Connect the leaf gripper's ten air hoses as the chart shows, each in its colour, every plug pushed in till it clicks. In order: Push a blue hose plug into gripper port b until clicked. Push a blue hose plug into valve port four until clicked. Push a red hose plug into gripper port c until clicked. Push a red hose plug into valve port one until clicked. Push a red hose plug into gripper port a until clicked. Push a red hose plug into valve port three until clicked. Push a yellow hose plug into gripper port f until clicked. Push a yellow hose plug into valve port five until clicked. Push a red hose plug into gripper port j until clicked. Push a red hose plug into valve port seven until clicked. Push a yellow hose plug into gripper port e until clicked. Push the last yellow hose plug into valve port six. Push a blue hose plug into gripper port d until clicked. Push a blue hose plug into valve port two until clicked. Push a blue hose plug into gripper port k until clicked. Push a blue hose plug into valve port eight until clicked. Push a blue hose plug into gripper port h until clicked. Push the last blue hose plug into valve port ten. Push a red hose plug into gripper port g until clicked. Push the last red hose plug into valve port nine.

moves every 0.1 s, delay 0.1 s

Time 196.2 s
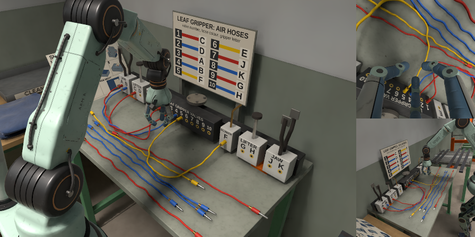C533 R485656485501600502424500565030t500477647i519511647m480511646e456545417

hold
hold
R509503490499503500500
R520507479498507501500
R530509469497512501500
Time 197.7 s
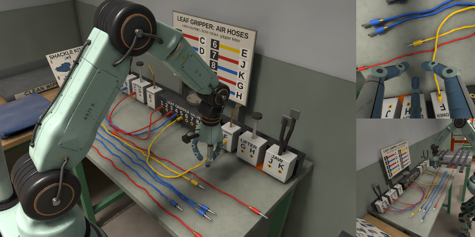C533 R529666438499600499502501600030t500477647i519511647m480511646e475546402

R537511460501524498500
R537515460500523498500
R535518462500521499500
R531521467500517500500
R526524472499514500500
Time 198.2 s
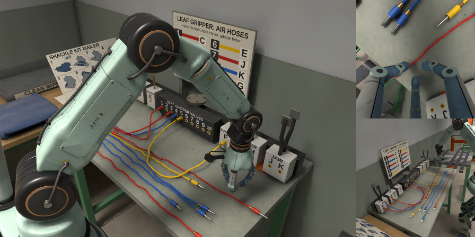C533 R549674417500600501543499590030t500477647i519511647m480511646e487552395

R519522479499510500500
R513516486499506499500
R507508493500503499500
hold
hold
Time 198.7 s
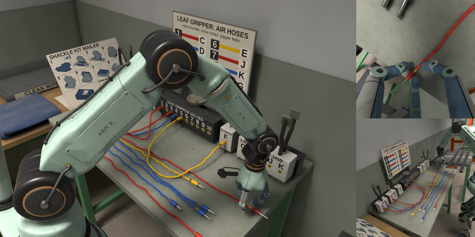C533 R557683409500600500555500583030t500477647i519511647m480511646e497559392

hold
R508502499499501500500
R515504498499502500500
R515505498
R511506498500501500500t500501500i499500500
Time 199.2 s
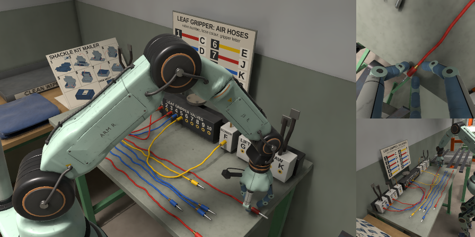C533 R561684408500600500556500583030t500477647i519511647m480511646e498562392

R506508499t500506498i492496497m507496497
R502511500t500504500i497498500m504498500
R500509500t500504499i495497498m505497499
R500507500499500500500t500509496i489494494m511494495
R501504501495500504500t500504501i497498501m503499501
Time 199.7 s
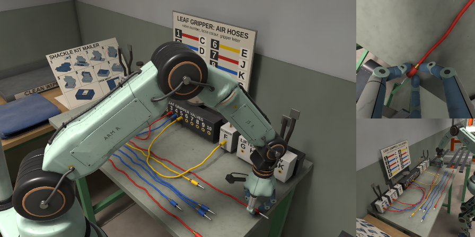C533 R563688408500600499557501582019t500482646i514508645m485509645e502566392

R502502503492500508500t500497501m497502502
R502501502493500506500t500501499i500498500m500498500
Rt500512493i491493493m510493493
Rt500519490i482489486m519488487
Rt500519490i481488485m519488486
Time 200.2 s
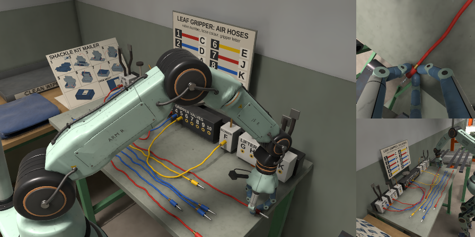C533 R563688408492599490557512582010t500483645i509507643m491506643e504570395

Rt500519490i483487487m514489490
Rm512488491
Rt500519490i484487488m511488491
hold
hold
R500486500501499499500
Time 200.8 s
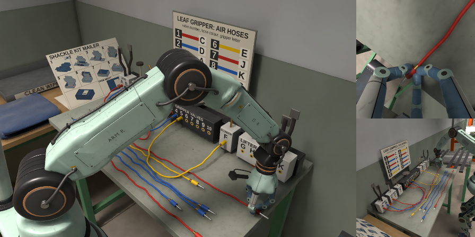C533 R563688408492599490557512582007t500484645i507506643m495506642e504571395

R500470500501497497500
R499455499502492495500i485486487m510487491
R497447498502488494500
R496443496502485494500
R496443495502482494500
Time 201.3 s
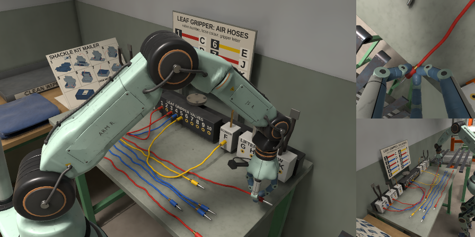C533 R563671408500600493548506588007t500484645i507506643m495506642e495558392

R495444494501481493500
R495443494500479492500t500520489i487486489m510487491
R493443493499478492500
R491450493498478493500
R491480499496476497500
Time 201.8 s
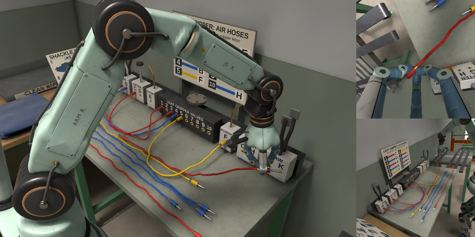C533 R560639404517599497513501599006t500484645i506506643m494506642e474540385

R494511508494474503500t501521488m510486491
R502534520494473507500
R508543529494472507500
R510546532495472506500
R510546532496473506500
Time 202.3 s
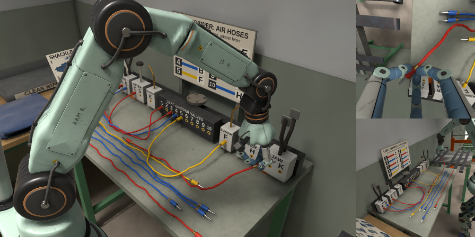C533 R559645411514599496464509593006t500484645i506506643m494506642e478543389

R511546533497475505500t501522487i488485488m509486491
R513544533498477503500
R514541530499481502500
R515535526500485501500
R515526521501490499500t501521488i488485489m508486492
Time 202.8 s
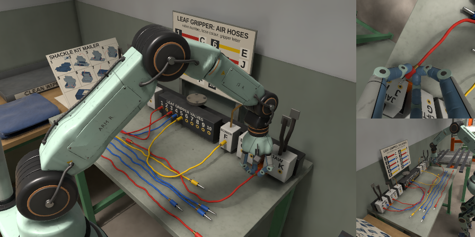C533 R565669428508600495426509567006t500484645i506506643m494506642e494561401

R513517514501495498500
R507509507
hold
R500500500
Rt501522487i489485489m507486492
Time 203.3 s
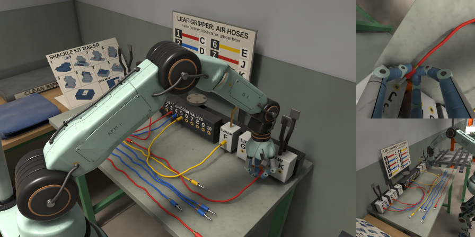C533 R571678435509599496420510559006t500484645i506506643m494506642e499569405

hold
R502499502497499500500
R503499503495498500500
R503499504494498500500
R504499504495498500500t501522488m506485493
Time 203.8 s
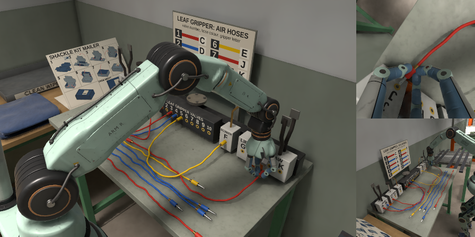C533 R571677436509599492419512558006t500484645i506506643m494506642e499571406

R504499503
R504500503
R504500504t501522487i490484490
R504500504
R504499504
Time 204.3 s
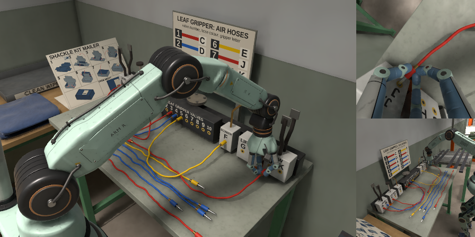C533 R573677438509599488418514556006t500483645i506505643m494505643e500574408

R504498504500500499500
R504498504503501496500t501522487m505485493
R503499503507501493500t501523487
R503499503510500489500
R503499503511500488500
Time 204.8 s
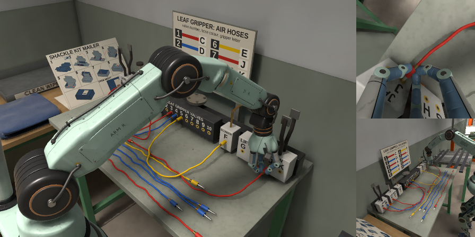C533 R575677439514599493419516557006t500484645i507505643m494506643e499573408

R503499503508500492500t501523487m504485493
Rt501523486i491485490m505484492
Rt501522487
R502498501501500499500
hold
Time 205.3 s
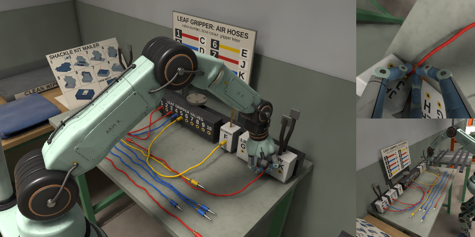C533 R576677440525597503421519559006t500484645i506505643m493506644e497567406

hold
hold
R500500500502500498500t501517491i492492494m506491494
R499500499503500497500t500506497i498496498m501496498
R499500499504500496500t500499500i501500500m499500500
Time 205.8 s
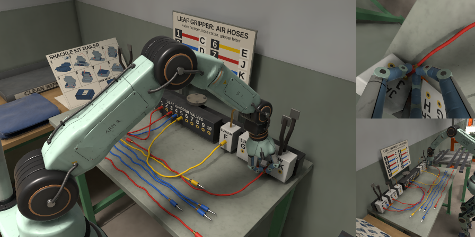C533 R576677440526596504421519559006t500484645i506505643m493506644e496566405

R499501499505500495500t500496500i503501500m497501500
R499501498507500493500t500495500i504502500m496502500
R498502497508500492500t500498501i507502504m499499503
R498502498508500492500t500498501i508502504m498499503
R499502498507500492500t500498501m500499502
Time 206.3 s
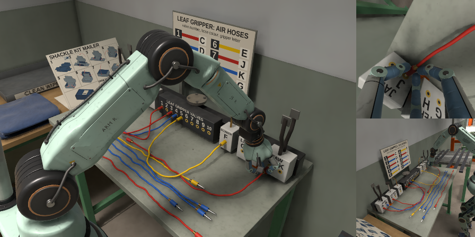C533 R575677440536592514423521561015t500479646i510508643m490507644e494562403

R500501498504500495500m501499500
Rt500511496i486492493m513492492
Rt500523488i473484481m527484479
Rt500529482i466481471m534480468
Rt500527483i473483475m529480471
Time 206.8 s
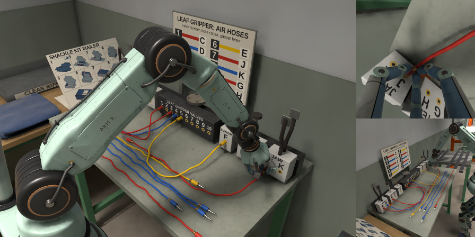C533 R575678440543588521425522562006t500483645i507506643m495506644e493560402

Rt500526484m529480471
hold
hold
R501500502t500520489i479486483m524483478
R503501504t500517491i483488487m521485483
R505500505501501500500t500519490i481487485m522484481
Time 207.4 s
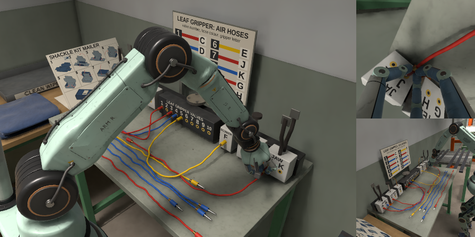C533 R575678440543588520425522563005t500484644i505505642m495506644e493561402

R507500507501502500500t500518491i482488486m521484482
R509501509501502500500t500514494i486490490m516487487
R511501510501502500500t500510496i489493494m511489492
R512501511t500506498i493495497m505492496
R513502511501501499500t500504498i492496497m502493497
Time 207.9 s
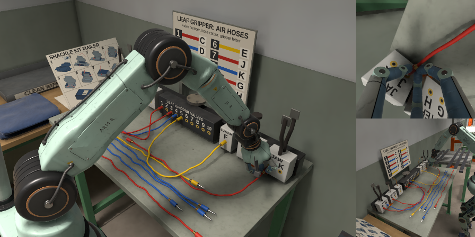C533 R576677441542588520427520565007t500484644i511506644m499506643e494562403

R512503510
Rt500500501i496496498m497496500
hold
hold
R501501501t500501500i497497499m498497500
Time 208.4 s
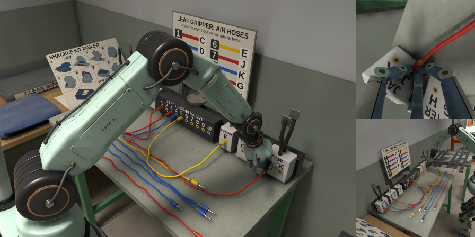C533 R579677444543588520428521566008t500484645i511508645m499507643e495563404

R498499498500499500500i499499499m499499500
R498499498499498500500t500500499i501501500m499501500
R498500498t500498499i503501500m498502500
R497501497499499500500t500496499i505502500m497503500
R497501496
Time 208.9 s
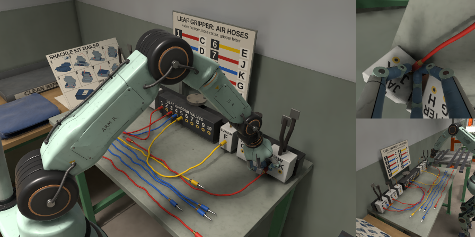C533 R578677443543588520427521565011t500482645i512510645m497507643e494562403

R497501495500499500500t500499500
R496502494500498500500t500500502i499497501m496496503
R494502493499498500500i499497501
R494502494t500501502i498497501
R497502496499499500500t500504501i496498501m497500501
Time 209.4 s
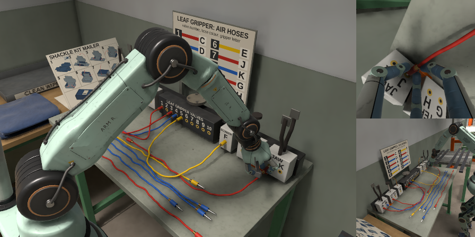C533 R576677440543588520425522563017t500479646i515509646m491507646e493561402

R500501498t500504500i496498500
R500500499t500506500i495497500
Rt500500499i495497500
Rt500506497i492495496m508494496
Rt500519490i478487484m523486484
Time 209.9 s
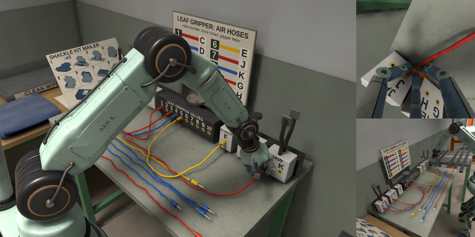C533 R575678439543588520425522562014t500482647i510507648m488508647e493560401

Rt500529483i468481471m534480471
Rt500532480i468480468m533479468
Ri470480470m530479470
hold
Ri474481473
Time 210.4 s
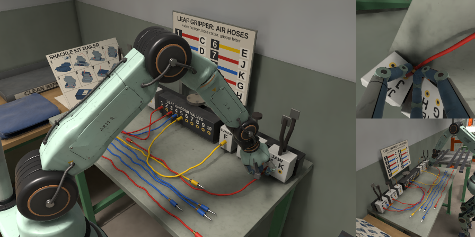C533 R575678439543588520425522562003t500484646i502505643m496507644e493560401

hold
R501500501
R503500504501501500500
R505500507
R507499508501502500500
R509500509501502500500
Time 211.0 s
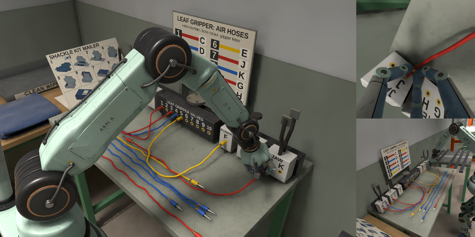C533 R575678440543588520425522563004t500484646i503505643m496507644e494561402

R510500510502501499500
R511500510502501499500i473481472
R510500509501502500500
R510500510
R510500510
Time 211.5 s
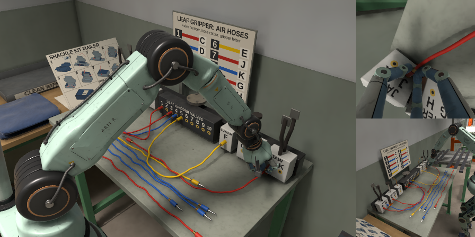C533 R578678442543588520428520566004t500484646i503505643m497507644e495563403

Ri472481473
hold
Rm527479472
R508500508
R503500503
R499500498
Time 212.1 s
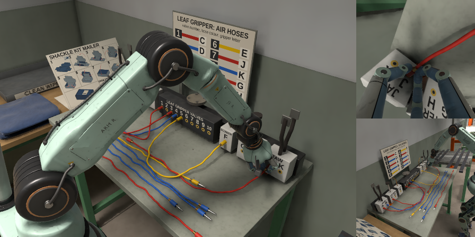C533 R578678442542588519428520567004t500484646i505505643m498507643e495563403

R498500498
Rt500530480m527480471
Rt500523486i480486483m519485482
R500500500t500507495i500497497m500496496
Rt500495500i514506503m486505502
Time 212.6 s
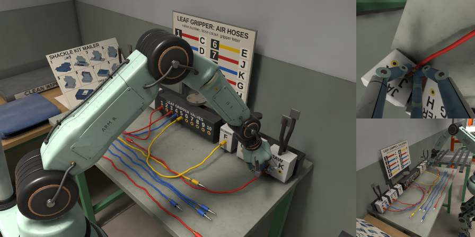C533 R577678442543588520428520566004t500484646i504505643m497507644e494562403

R499500499t500493500i518507504m484506503
R497500497t500494501i517506504m486504503
R497499497i508503502
R497499497t500500501i502501501m497500501
R497498497t500501500i499500500
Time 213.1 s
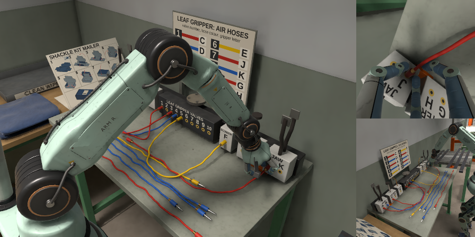C533 R576678441543588520428520566030t500477647i521512646m481512646e494561402

R498499498
R499499499
hold
hold
R494486496
